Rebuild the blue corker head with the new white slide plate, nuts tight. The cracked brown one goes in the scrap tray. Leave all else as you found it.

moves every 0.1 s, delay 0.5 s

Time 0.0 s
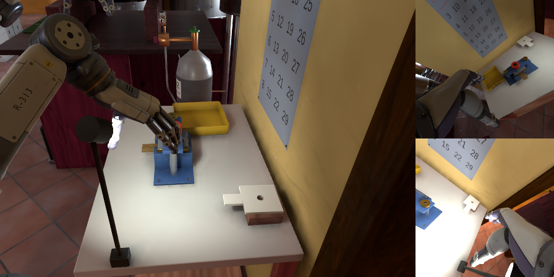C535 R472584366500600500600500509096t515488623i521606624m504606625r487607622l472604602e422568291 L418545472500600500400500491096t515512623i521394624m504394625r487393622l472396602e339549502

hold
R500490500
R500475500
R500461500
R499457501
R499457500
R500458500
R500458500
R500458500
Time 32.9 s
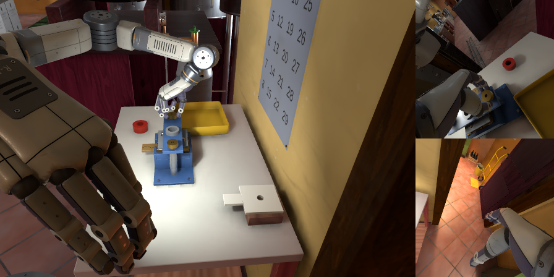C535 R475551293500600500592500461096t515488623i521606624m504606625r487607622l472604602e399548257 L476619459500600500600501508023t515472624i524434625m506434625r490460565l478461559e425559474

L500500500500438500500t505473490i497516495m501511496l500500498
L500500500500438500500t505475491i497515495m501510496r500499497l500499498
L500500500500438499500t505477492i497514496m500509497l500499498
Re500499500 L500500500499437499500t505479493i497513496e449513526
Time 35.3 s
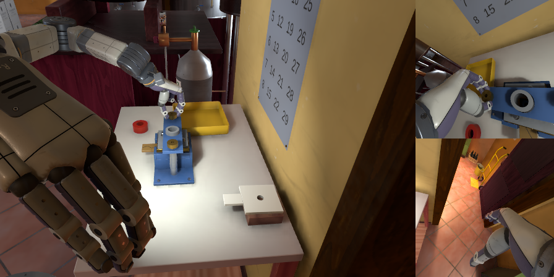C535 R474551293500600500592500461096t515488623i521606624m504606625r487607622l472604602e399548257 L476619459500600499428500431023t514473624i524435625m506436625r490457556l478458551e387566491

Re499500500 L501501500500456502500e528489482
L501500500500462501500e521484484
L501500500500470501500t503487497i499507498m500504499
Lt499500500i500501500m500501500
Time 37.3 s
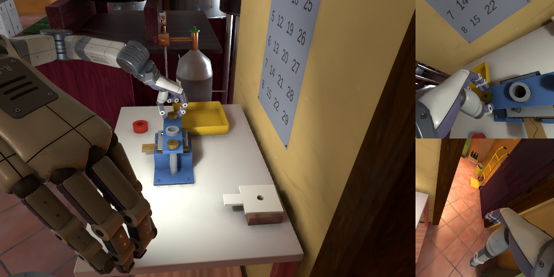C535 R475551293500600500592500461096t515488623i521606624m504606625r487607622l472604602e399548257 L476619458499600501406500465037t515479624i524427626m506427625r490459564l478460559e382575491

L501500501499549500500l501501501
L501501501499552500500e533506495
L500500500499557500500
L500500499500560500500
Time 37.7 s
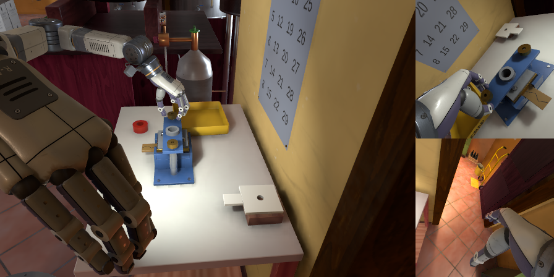C535 R475551293500600500592500461096t515488623i521606624m504606625r487607622l472604602e399549258 L476619459499600501405499531037t515479624i524427626m506427625r490460566l478460559e375568492

L500500499500561500500
L501500499500561500500
L500500500500561500500
L500501500500562500500
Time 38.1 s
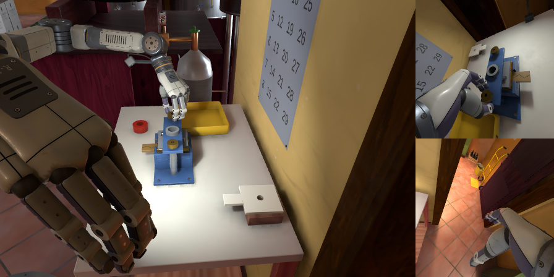C535 R475551293500600500592500461096t515488623i521606624m504606625r487607622l472604602e399549258 L476619459499600500444499583037t515479624i524427626m506427625r490460566l479461560e383567491

L500501500501562501500
L500501500501562501500e538490474
L500501500502562501500
L500500501501560500500t500495500i500506499m500504500
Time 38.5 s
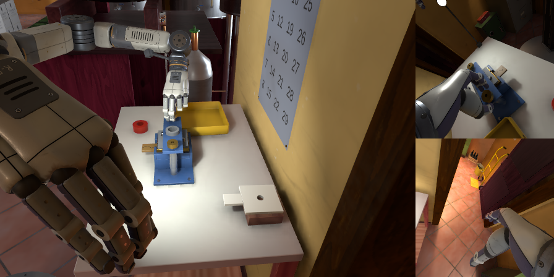C535 R475551293500600500592500461096t515488623i521606624m504606625r487607622l472604602e399549258 L476619459500600500520500598037t515479624i524427626m506427625r490460566l479461560e403564487

L499501500501542500500m500510500
L500501501501521500500i500506500m500504500
L500501501t500496500i500504500m500505500
Lt500501500i500504500m501500500
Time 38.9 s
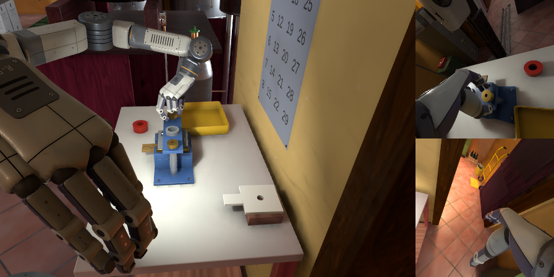C535 R475551293500600500592500461096t515488623i521606624m504606625r487607622l472604602e399549258 L476619459500600499585500553037t515479624i524427626m506427625r490460566l479461560e420560478

Lt501489497i499505498m500507498r500500499l500499499
Lt503474492i498511497m499513495r500500497l500500497
Lt505462484i497517494m499519492l501500497
L500500500500490500500m499518492r500500497l501500497
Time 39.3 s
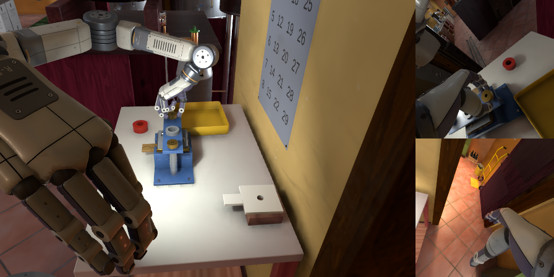C535 R475551293500600500592500461096t515488623i521606624m504606625r487607622l472604602e399549257 L476619459500600500600500507028t515475624i524433625m506433625r490460566l479461560e425559474

L499500500500468500500t504463484i498519493m500520491r500500497l501499497
L499500500500449500500t502470488i498516495m499517493
L499500500500440500500t502473490i498514496m499515494r500500497l500500498
L500500500500439500500i497512496r500500497l500500498
L500500500500438500500t503477492i498510497m500513495l500500498
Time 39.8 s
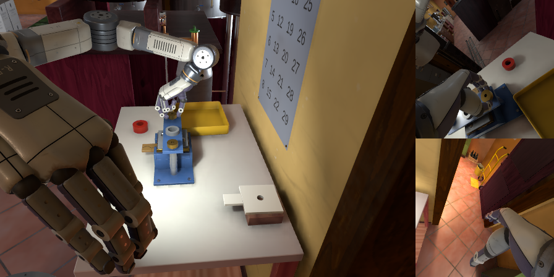C535 R475551293500600500592500461096t515488623i521606624m504606625r487607622l472604602e399549257 L476619459500600500600500508022t516472624i523435625m506434625r490460563l479461557e425559474

L500500499500438499500r500499497l500499498e453512526
Re500502501 L501500499500438499500t502483495i499508498m500510497l500499498e447517525
L501500500500439499500i499507498
L501501500499439500500t502482495i499508498m500511496r499499499l500499499e446517516
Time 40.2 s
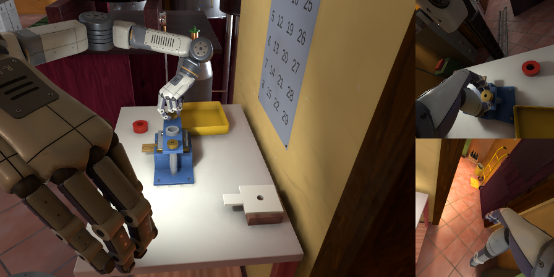C535 R475551293500600500592500461096t515488623i521606624m504606625r487607622l472604602e399549257 L476619459500600501575500566022t514472624i524436625m505435625r490460560l479460554e420560478

L500501500499440500500t501484496i499507498m500509497
L501501500500442499500t501481494i498509497m500511495r500498499
L501500500500445499500t501481495i498507498m499510496
L501500500500449499500t502480494i498508498e471497504
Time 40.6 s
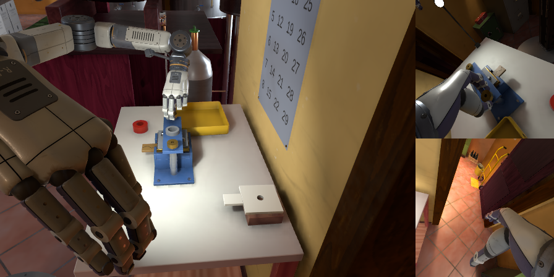C535 R474551293500600500592500461096t515488623i521606624m504606625r487607622l472604602e399549258 L476619459500600501503499600023t515473624i524435625m506434625r490459557l479459552e403564487

L501500501499452500500t502479494m500511496
L501500501500454500500t502477492i499510497m500512495e490498501
L501500501500454500500t502478493i499509497m500511496e498501500
L501501500500453500500
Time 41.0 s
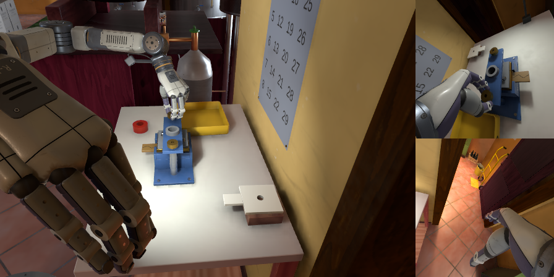C535 R474551293500600500592500461096t515488623i521606624m504606625r487607622l472604602e399549257 L476619459499600501432499573023t515473624i524436625m506435625r490458556l478459551e384569491

L501500501500450500500t502476492i498510497m499513495
L501501501500447500500t503473490i498511496m499514494e529498497
L501500501501443500500t503472490i498512496m499515494
L501500501501440500500
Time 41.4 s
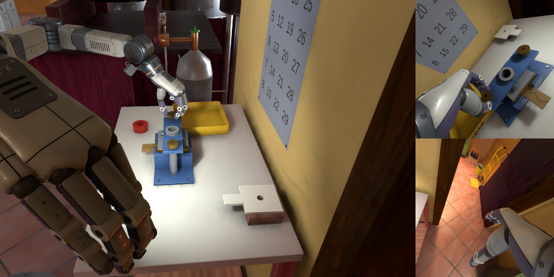C535 R475551293500600500592500461096t515488623i521606624m504606625r487607622l472604602e399549258 L476619459499600500402499519023t515473624i524436625m506435625r490457556l478459551e375567492

L501500501500439500500t503471489
L500500501500438500500t503472490
L500500501500438500500t503473491i498510497m500513495
L500500501501438501500t503475491
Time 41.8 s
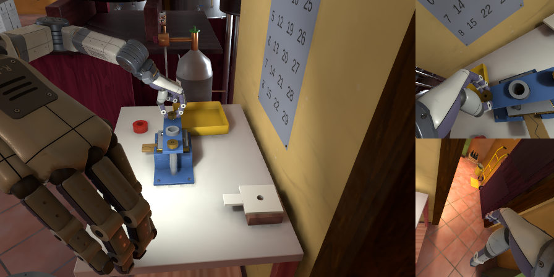C535 R475551293500600500592500461096t515488623i521606624m504606625r487607622l472604602e399549258 L476619458500600500411499455022t515473624i524436625m506435625r490457556l478459551e381567492

L500500501500443501500t503476492i498509497m500512495
Re499500500 L500501500500453501500t502477492e530490482
L500500500500461500500t502478493i498508498e522487484
L500500500500467500500t502482495i499507498m500510496e516483487
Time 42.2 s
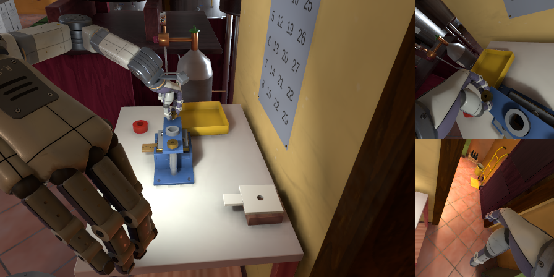C535 R475551293500600500592500461096t515488623i521606624m504606625r487607622l472604602e399549258 L476619459500600500470500404022t515473624i524436625m506435625r490457556l478459551e401564487

L500500500500477500500t501492498i499503499m500504498
L500500500500490500500t500501500i500499500m500499500
L499501500500516500500t500503500i500498500m500498500
L499500500499540500500t500505500i500496500m500496500
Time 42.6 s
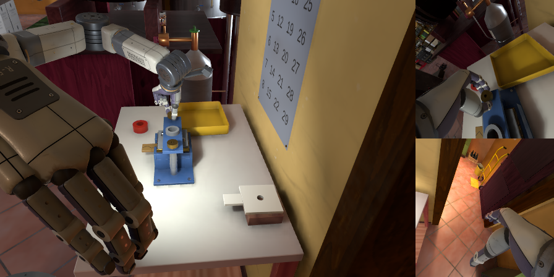C535 R475551293500600500592500461096t515488623i521606624m504606625r487607622l472604602e399549258 L476619459500600500539500408023t515473624i524436625m506435625r490457556l478459551e417561480

L499500500499557500500t500506500i500493500m500494500r500500503l500500502
L500500500500561500500r500501504l500501503
L500500500500562500500t501502500i500497500r500502507l501502506
L500500500500562500500
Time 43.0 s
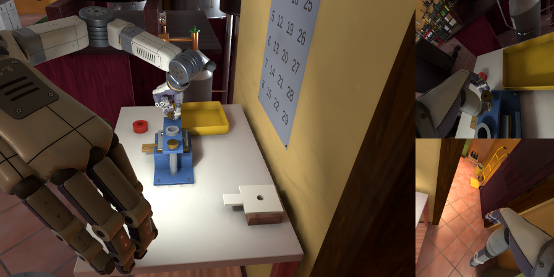C535 R475551293500600500592500461096t515488623i521606624m504606625r487607622l472604602e399549257 L476619459500600501560501420026t514474624i524434625m506433625r490457556l478459551e422556476

L500500500500562500500r499500503l500500503
L499500501500561499500t500499500r500500502l500500502e440525515
L499500501500561499500r500500502l500500502
L500500500499559499500r500501503
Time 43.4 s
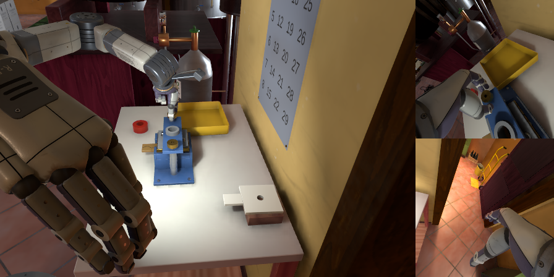C535 R475551293500600500592500461096t515488623i521606624m504606625r487607622l472604602e399549257 L476619459500600500493500400038t514480624i524428625m506427625r490458559l478459553e412561483

L500500500499556500500e464498505
L501500500499552500500e476482505
L500500501499548499500e490472503
L501499501499546499500
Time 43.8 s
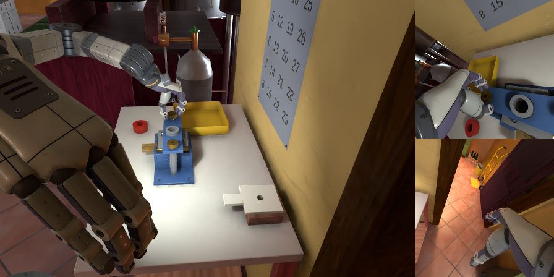C535 R475551293500600500592500461096t515488623i521606624m504606625r487607622l472604602e399549257 L476619459499600500423500437038t515480624i524428625m506427625r490459564l478460558e391570490

L501499501499544500500
L501500500499546500500
L501501500499549500500
L501500500499552500500
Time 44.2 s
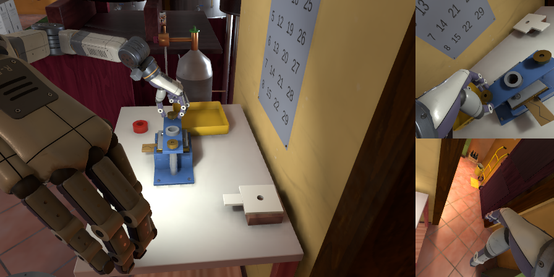C535 R475551293500600500592500461096t515488623i521606624m504606625r487607622l472604602e399549257 L476619459499600501400499504037t515479624i524428625m506427625r490460566l479460559e376571492

L501500500500557500500
L500500499500560500500
L500500499500562500500
L500500499500563500500
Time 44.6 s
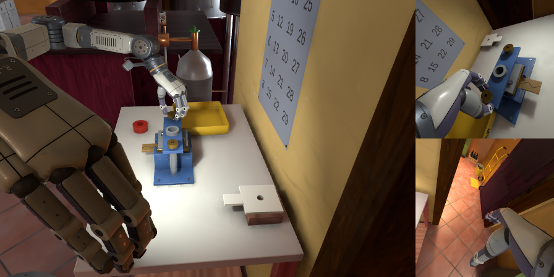C535 R475551293500600500592500461096t515488623i521606624m504606625r487607622l472604602e399549258 L476619459499600500420499560037t515479624i524428625m506427625r490460566l479460559e378566492

L500500500500562500500
L500501500500562501500
Re500499500 L500500500501562501500e544490474
L500501500501562500500
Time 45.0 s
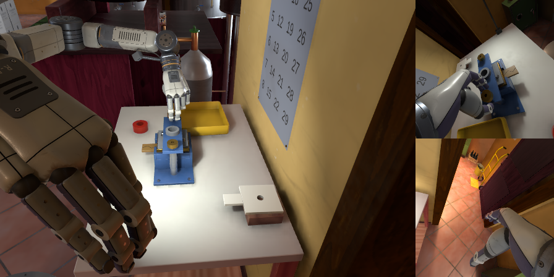C535 R475551293500600500592500461096t515488623i521606624m504606625r487607622l472604602e399549257 L476619459500600500482500598037t515479624i524428625m506427625r490460566l479460559e393565490

L500500501501562500500
Re500501500 L500501501501559500500t500496500i500504500m500505500e520492484
L500500500501540501500
L500500500501518500500t500496500i500504500m500505500
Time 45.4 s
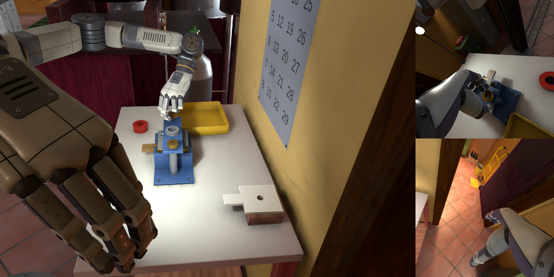C535 R475551293500600500592500461096t515488623i521606624m504606625r487607622l472604602e399549258 L476619459500600499559500581037t515479624i524428625m506427625r490460566l479460559e413562482

Lt500496500i500504500m500505500
Li500504500m500505500
Lt500499500i500505500m500501500
Lt501493498i499503499m500504498r500500499
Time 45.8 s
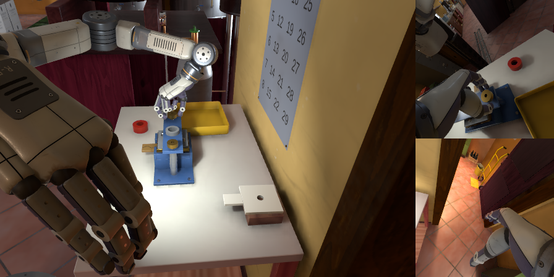C535 R475551293500600500592500461096t515488623i521606624m504606625r487607622l472604602e399549257 L476619459500600499599500515033t515477624i524429625m506429625r490460566l479460559e424559475

Lt502478493i498509497m500511495r500500497l500500498
L501501500500488500500t503467487i497515495m499516493
L500500500500466500500t502474491i498512496m500513494r500500497l501500497
L500500500500448500500i498513496m500514494r500500497
L500500500500440500500m500514495l501499498
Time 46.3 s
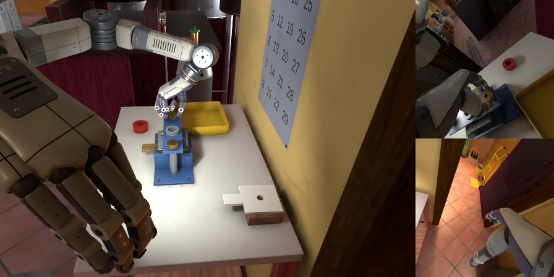C535 R474551293500600500592500461096t515488623i521606624m504606625r487607622l472604602e399549257 L476619459500600500600500507026t515475624i524434626m506433626r490460566l479460559e425558474

L500500500500439500500t503474491r500500497l500499498
L500500500500437500500
L500500500500438500500t503473490r500499497l500500498
L500500500500439500500t503472490i498514496m500514494r500499497l500499498e447516523
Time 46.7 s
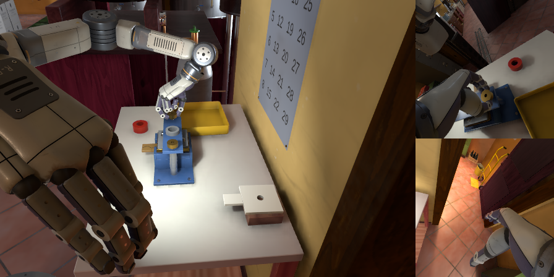C535 R475551293500600500592500461096t515488623i521606624m504606625r487607622l472604602e399549257 L476619459500600500594500534023t515472624i524434625m506434625r490460563l479460556e424558475

L500500500500439499500t503471489m500515494
L500500500500438499500t503468487i498516495m500516493r500499498l500499498e443519517
L500500500500439499500t503469487i497515495
L500500500499442500500t503470488i497514495r500499499e455508508
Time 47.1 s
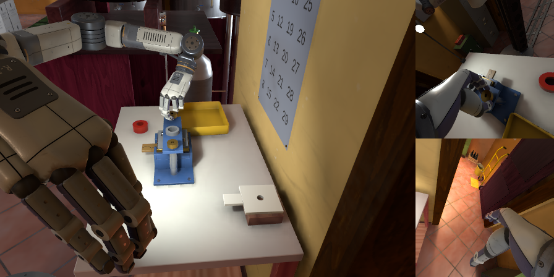C535 R475551293500600500592500461096t515488623i521606624m504606625r487607622l472604602e399549257 L476619459500600501540500592023t515472624i524435625m506435625r490460560l479459554e413561482

L500500500500446500500t503473490i497513496m500514494r499499499
L501500500500450500500t503474491i498513496e474498503
L501500500500452499500t503475491i498512496m500513495r500499499
L500500500500454499500t502476492i498511496m499512495e490496501
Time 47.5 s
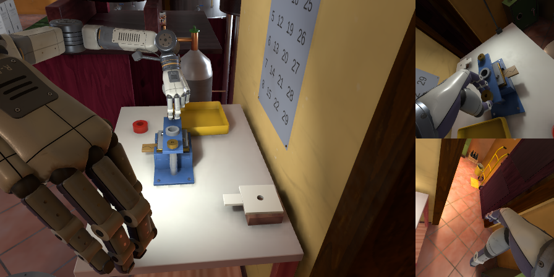C535 R475551293500600500592500461096t515488623i521606624m504606625r487607622l472604602e399549258 L476619459500600501461499592022t515472624i525435625m506435625r490459557l478458552e392567490

L500500500500454500500t502477493i498510497e499501500
L501500500500453500500t502478493
L501500500500450500500t503477492
L501500500500447500500i498511497e531496497
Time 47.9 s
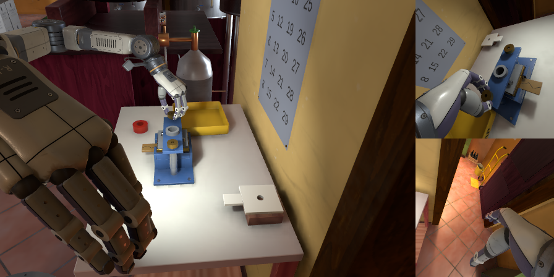C535 R475551293500600500592500461096t515488623i521606624m504606625r487607622l472604602e399549257 L476619459499600501411499546023t515472624i524435625m506435625r490458556l478458551e378568492

L501500500500443500500t503475491i498512496m500513495
L501500500500440500500t504473490i497513496m500514494
L501500501501438500500t504472489i497514495
L501500501501438501500
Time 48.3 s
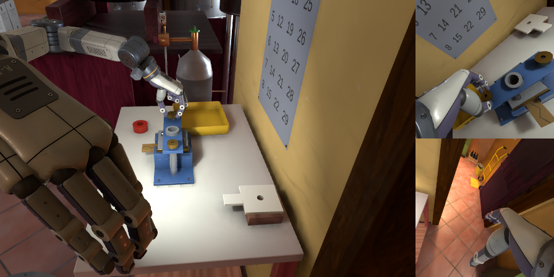C535 R475551293500600500592500461096t515488623i521606624m504606625r487607622l472604602e399549257 L476619459500600500401500487023t514472624i524435625m505435625r490457556l478458551e376568492

L501500501500437501500
L501500501500438501500
L500500500500445501500e540491478
Re500499500 L500500500500455502500e530488482
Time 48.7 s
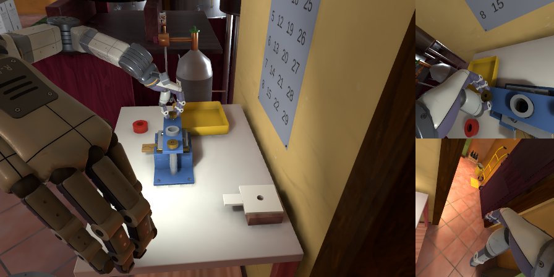C535 R475551293500600500592500461096t515488623i521606624m504606625r487607622l472604602e399549258 L476619459501600499436500423022t514472624i524435625m505435625r490457556l478458551e390566490

Re500499500 L500500500500463501500e522485485
L500499501500467501500t503473490e517486487
L500498501500477500500
L500497500e505491495
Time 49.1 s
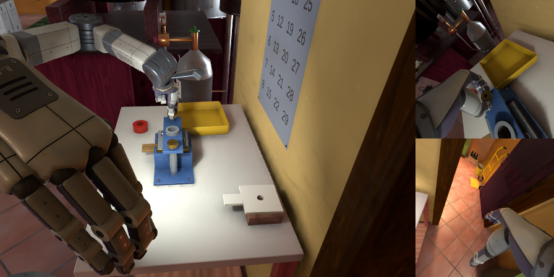C535 R475551293500600500592500461096t515488623i521606624m504606625r487607622l472604602e399549258 L476619459501600500512500401022t515472624i524435625m505435625r490457556l478458551e411562483

L500494500500497500500e502493498
L500491500e501490498
L500492500t503474491i498513496m501513495e500492499
Le501496499
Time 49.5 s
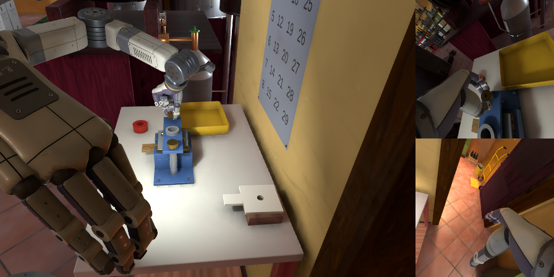C535 R475551293500600500592500461096t515488623i521606624m504606625r487607622l472604602e399549257 L476619459500600500558500418022t515472624i524435625m505435625r490457556l478458551e420557478

hold
hold
Lt502475491i498512496m500513495
hold
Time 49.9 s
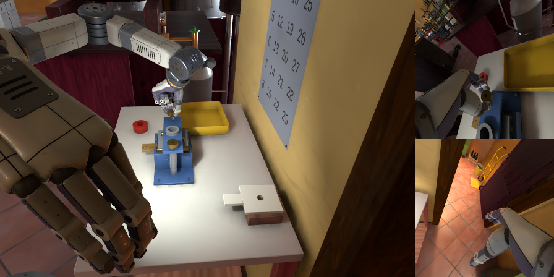C535 R475551293500600500592500461096t515488623i521606624m504606625r487607622l472604602e399549257 L476616459500600500562500422022t515472624i524435625m505435625r490457556l478458551e422554476

hold
L499493497500505500500e499495500
L498487492500512500500i498513496e497491501
L495485478500526500500
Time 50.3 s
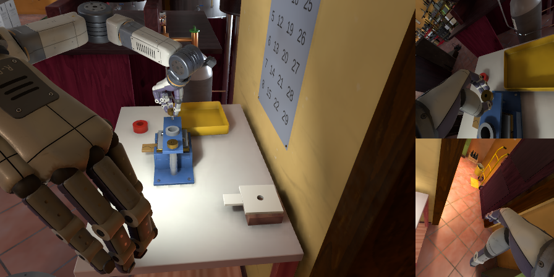C535 R475551293500600500592500461096t515488623i521606624m504606625r487607622l472604602e399549257 L476616459500600500562500422023t515472624i524435625m506434625r490457556l478458551e422553476

L491489464500539501500
L488494452500549501500e497509504
L488497448500553500500
L488499447499554500500
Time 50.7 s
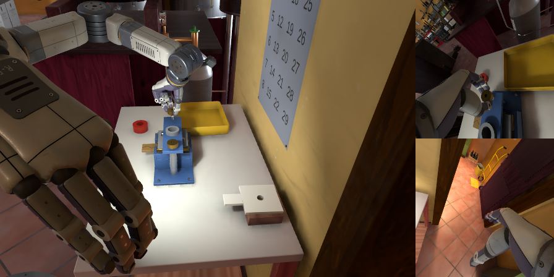C535 R475551293500600500592500461096t515488623i521606624m504606625r487607622l472604602e399549257 L476615458500600500559500419023t515472624i524435625m506434625r490457556l478458551e422553476

L488498446499555501500
L488498446500555501500
L488499446500555500500
L488502446499555500500
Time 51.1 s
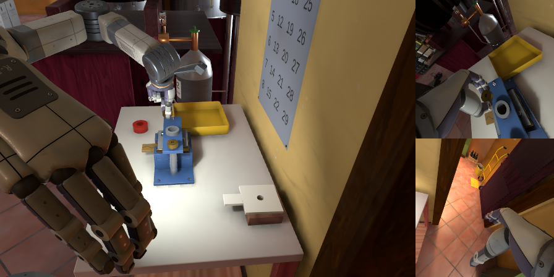C535 R475551293500600500592500461096t515488623i521606624m504606625r487607622l472604602e399549257 L473611444500600500511500401023t515472624i524435625m506434625r490457556l478458551e420552477

L488505448499555501500
L489516453499555501500
L491529460499554501500e490518509
L493541468499555500500
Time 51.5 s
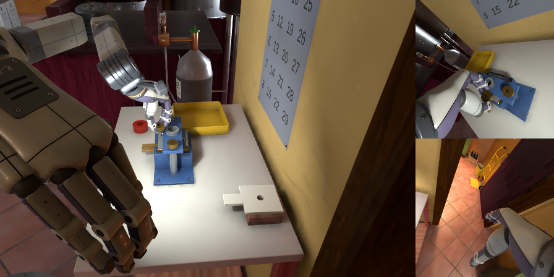C535 R475551293500600500592500461096t515488623i521606624m504606625r487607622l472604602e399549257 L469610423499600501441500419023t515472624i524435625m506434625r490457556l478458551e420553477

L494548474499555500500
L495550479499555500500
L496550481499553500500
L498546485499548500500
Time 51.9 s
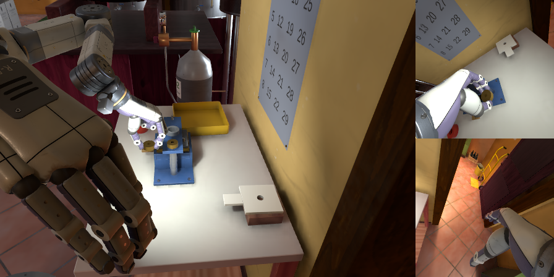C535 R475551293500600500592500461096t515488623i521606624m504606625r487607622l472604602e399549257 L465614404499600502402499479023t515472624i524435625m506434625r490457556l478458551e420555478

Re501500500 L499539490499538500500e511505493
L500528495499524500500
L500519499499511500500t501482494i498509497m500510496
L501509501t500494498i499503499m500503499
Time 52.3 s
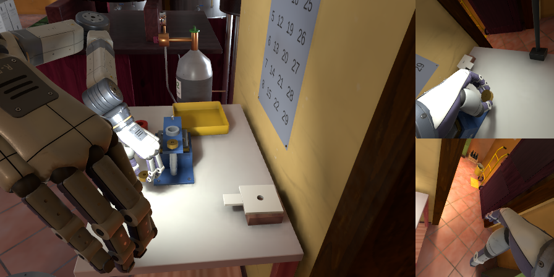C535 R475551293500600500592500461096t515488623i521606624m504606625r487607622l472604602e399549257 L463631393500600503413499549023t515472624i524435625m506434625r490457556l478458551e416561481

L501504501500501500500t500501500i500499500m500499500
Lt500503500i500497500m500497500
Lt500504500i500495500m500495500
Lt500508500i500491500m500491500r500502504l501502502
